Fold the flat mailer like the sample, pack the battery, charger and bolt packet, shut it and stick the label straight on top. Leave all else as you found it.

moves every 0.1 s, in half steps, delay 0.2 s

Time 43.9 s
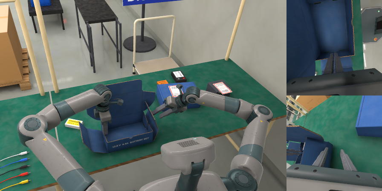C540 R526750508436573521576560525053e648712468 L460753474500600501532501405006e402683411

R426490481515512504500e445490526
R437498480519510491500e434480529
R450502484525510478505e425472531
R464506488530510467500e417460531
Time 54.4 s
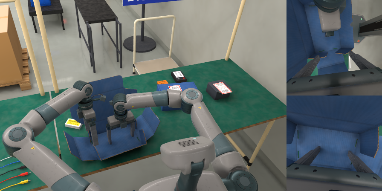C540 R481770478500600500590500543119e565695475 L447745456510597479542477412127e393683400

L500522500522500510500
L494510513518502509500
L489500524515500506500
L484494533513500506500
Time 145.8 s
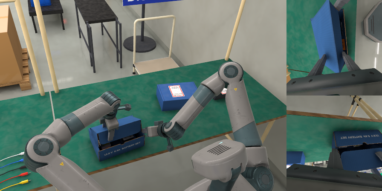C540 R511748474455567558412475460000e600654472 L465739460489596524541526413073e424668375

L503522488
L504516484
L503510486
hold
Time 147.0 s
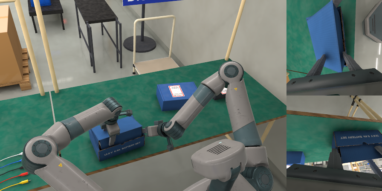C540 R511747474455569557412476459000e601654471 L466743458489596525541527413073e423669374

R513426510483496461500
R503434506479494460500
R474448497472494472500
R445466487466494487500e474512508
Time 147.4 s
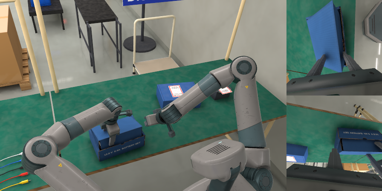C540 R514734477469581550409491458000e607640461 L466743458489596524541527413073e423669374

R416484477461494503500e466534527
R408500472462496515500
R429520471473496515500
R462536474484498512500 L498496496497500501507
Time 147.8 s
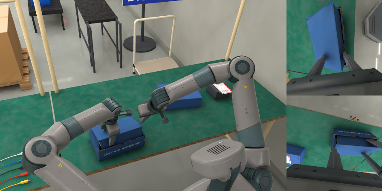C540 R505730475472590535410489458000e604641462 L466743458489596524541527413073e423669374

R491542479 L488470489
R503540483 L477438480500500500505
R507534488 L468410472e494468455
R507536488 L466406471
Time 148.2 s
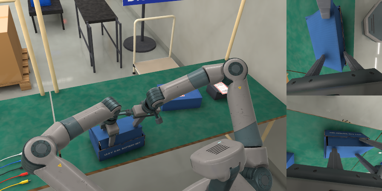C540 R498735472467591526411480458000e601646466 L465742457489597523541526413085e423669374

R507546488 L473430478
R506558490 L486460488
R505564491e475522511
R503560495
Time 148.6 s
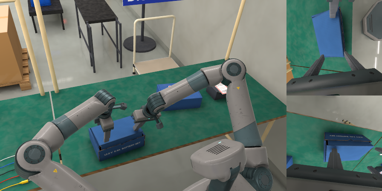C540 R499741470466590526412479458000e600648467 L460729453489596524541526413085e422665366

R502542497
hold
hold
hold
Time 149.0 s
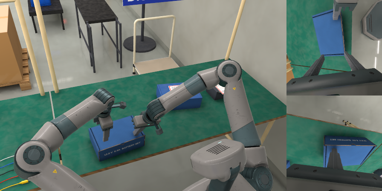C540 R499749469466590526412479458000e597650468 L460728453489596524541526413085e422664365

R504514498
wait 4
L502498501
hold
hold
E492500
E468497
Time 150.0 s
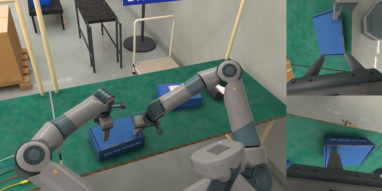C540 R499749469466590526412479458000e597650468 L460728453489596524541526413085e422664365

E438494
E416492
E415492
E438494
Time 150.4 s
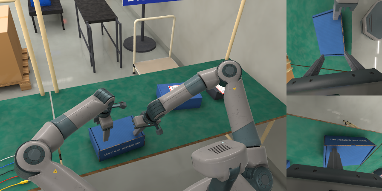C540 R499749469466590526412479458000e597650468 L460728453489596524541526413085e422664365

hold
hold
hold
hold
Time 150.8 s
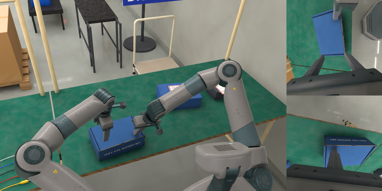C540 R499749469466590526412479458000e597650468 L460728453489596524541526413085e422664365

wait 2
R506468499498500498500 L494500499498484498494
R516428504500498496500 L484500500496468496488
R550416522509492489500 L478500499497456494500
R588432542520486484510e576464483 L476500497497450492494
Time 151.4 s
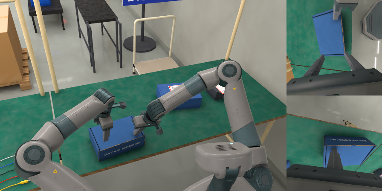C540 R499748469466591526412479458000e598649468 L459728453489597523544526414073e422664366

R620466560529480479507e588474488 L476502499497450492500
R635490570533476478500e593484493 L476506501497448492494
R640500574535476476500e597492495 L474506501497448492500
R643504573535476474505e604514508 L476506499497448492494
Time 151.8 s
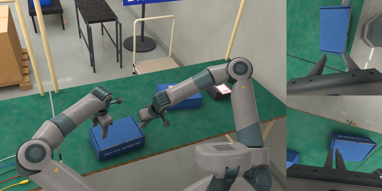C540 R510738475470590531413489451009e607645465 L456728453488597519564522426067e423664366

R643504573535476474500e614542523 L476504499497448492500
R643504573535476474503e620556526 L476504499497448492495
R640504575535476474500e628572529 L476504501497448492500
R641504573535476474500e632584523 L476506499497448492494
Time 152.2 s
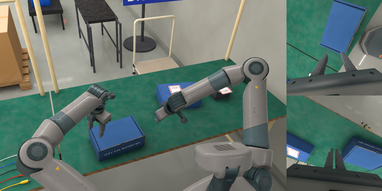C540 R531738486477587544421510440008e624646466 L452729453488598514583517447055e423664367

R641504573535476474500e641602520 L474506499497448492500
R639502572535476476505e642604506 L474506499497448492494
R639502572537478476500e645614497 L474504499497448492500
R639502572537478476500e647618481 L474504499497448492494
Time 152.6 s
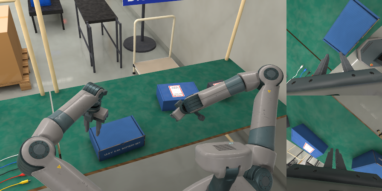C540 R553739498481580557432532433011e646658470 L448730454490599509595512472044e424664368

R639502570537478474500e649632469 L474504499497448492500
R639500572535476474504e649634449 L476504501497450492494
R639500572535476474500e647634430 L476504501497450492500
R637500570535476474500e639636415 L476506499497450492494
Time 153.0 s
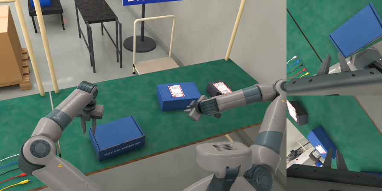C540 R577740511482568571448555434020e676682465 L443731454493600504600507503026e424664370

R637500570537476474500 L474506499497448492500
R637500570537476474504 L476504499497450492500e503502508
R637498570537476474500 L482502500499464494500
R637498568537476474500
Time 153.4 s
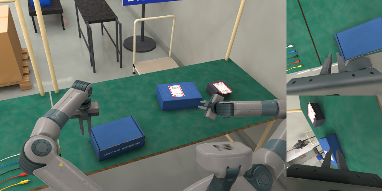C540 R596740521481558579464570439020e693698455 L440732455497600501596503527020e424665370

R635498566537476476500 L496500498500492498500
R635498566537476476504e556594384
R633498566535476476500e542578396 L498500498
R633498568535476474500e533560409
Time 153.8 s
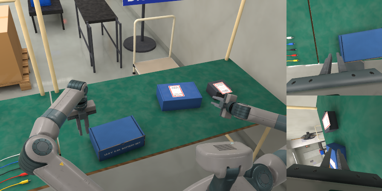C540 R620740534476543587483586452028e711720431 L438733455500600500591500542020e424665370

R633500566537476474500
R628498563535478476500
R594496543526484483500
R554494522517492490503
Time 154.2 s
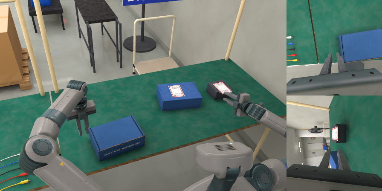C540 R638741544470532590499594466028e715727420 L438733455500600500591500542020e424665371

R519494506
hold
R502496498500500500500
hold
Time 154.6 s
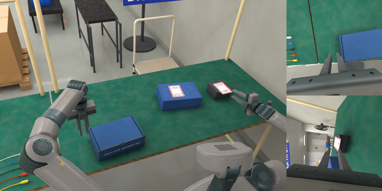C540 R650741549466524591508597478031e716728415 L438733455500600500591500542020e424665371

hold
hold
hold
hold
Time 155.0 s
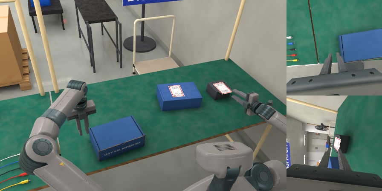C540 R650741549466524591508597477031e716727415 L438733455500600500591500542020e424665371

hold
R496496498 L498498496
R494496497 L497498494
hold
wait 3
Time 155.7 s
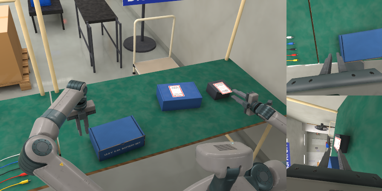C540 R650741549466524591508597477031e716727415 L437733454500600500591500542020e424665370

R497526522
R497552546
R491560563
R484546569
R481524564
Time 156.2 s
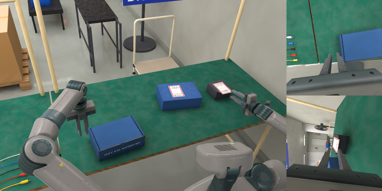C540 R649745554466524591508597477031e716727417 L437733454500600500591500542020e424665370

R479510558
R485502541
hold
hold
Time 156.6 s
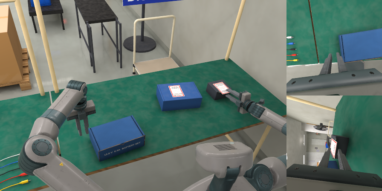C540 R646750564466524591508597477031e712725428 L437733454500600500591500542020e424665370

R500498500500502500470
R500496498
hold
hold
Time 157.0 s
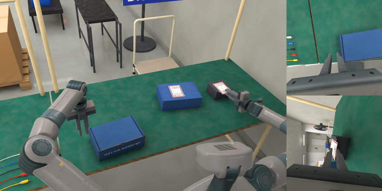C540 R646750566466524591508597478000e710724431 L437733454500600500591500542020e424665370

hold
hold
R498472496
R498442496
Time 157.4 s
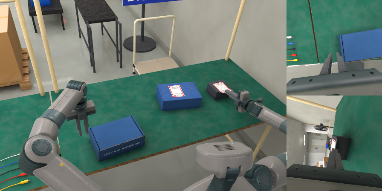C540 R646750566466524591508597478000e710724431 L437733454500600500591500542020e424665370

R499404494
R496386485e502484498
R469394468496498498500e500490502
R437414451491498495500
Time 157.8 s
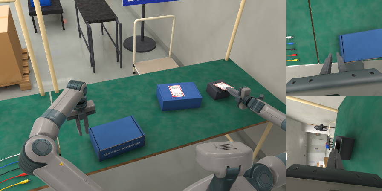C540 R646739566467524591508597477000e711721430 L437733454500600500591500542020e424665370

R405440435487498492500
R386458426483498492500
R378470424483498492500
R376476421483498492500
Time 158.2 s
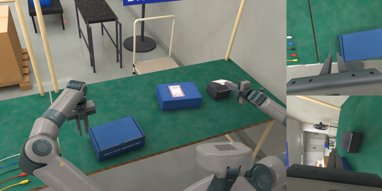C540 R634729558467531589511595471000e710719432 L437733454500600500591500542020e424665370

R374480421483498492500
R374482419485498492500
R372482419485498494500
R372484419487498494500e443426572
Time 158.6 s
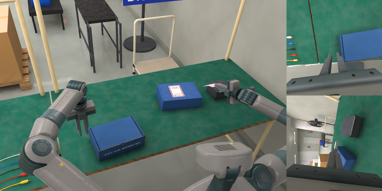C540 R617726547467539586515592464000e707714438 L437733454500600500591500542020e424665370

R372484421487498494500e433416577
R374484421489498495500e425410576
R374486421491498495500e415410577
R374490419491498495500e405414578
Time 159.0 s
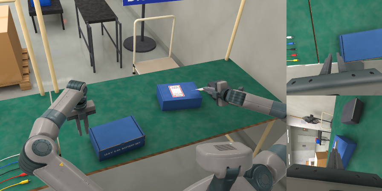C540 R597723535468547582518588457000e699704449 L437733454500600500591500542020e424665370

R372490421492498497500e393412576
R372492421e385414573
R372494421496498500500e373416568
R372496421498496500500e364422563
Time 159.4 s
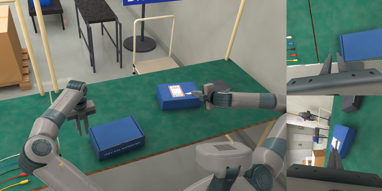C540 R575722522468551580520586453000e681686463 L437733454500600500591500542020e424665370

R372498421e354428560
R372500421502498502500e343434554
R372502421504498502500e334442547
R372506423506498503500e326452540
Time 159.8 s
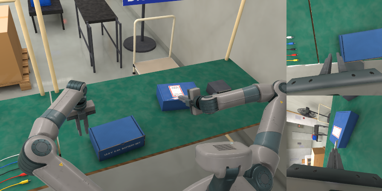C540 R557721511468552579521585452000e665677471 L437733454500600500591500542020e424665370

R372506423508498503500e321460534
R372508423509498505500e314470525
R372510423509496505500e313478513 L502498498
R372510423511496507500e312488503
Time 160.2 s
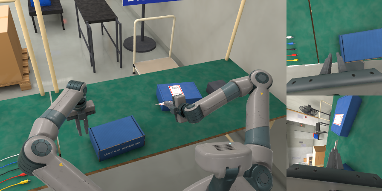C540 R537723500467549580520587455000e639668477 L437733454500600500591500542020e424665370

R374512423513496508500e312498492
R374514423515498508500e311506484
R374516423515498508500e311496462
R374516425515498508500e316482441
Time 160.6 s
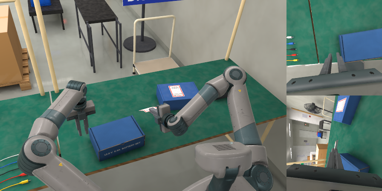C540 R515725486463542583518591462000e602665478 L437733454500600500591500542020e424665370

R374516425517498508500e318468417
R376516423517498510500e323464397
R378516424519498510500e330474388
R383516428517498508500e351498398
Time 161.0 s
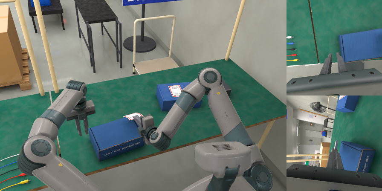C540 R497727476462534586514594469000e580662471 L437733454500600500591500542020e424665370

R415512448513498506500e397512432
Re446514466
R485502488
hold
